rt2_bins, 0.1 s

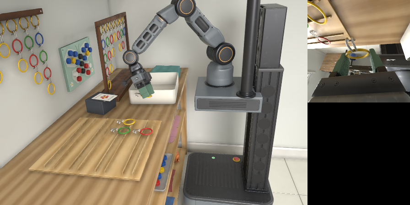R 397 252 120, -42 21 -88, -10 -98 -18, 54. Base. Camera 99 1367 580, 22 -89 -40, -98 -21 -7

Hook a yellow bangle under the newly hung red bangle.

0 134 111 134 134 123 123 119 128 128 128
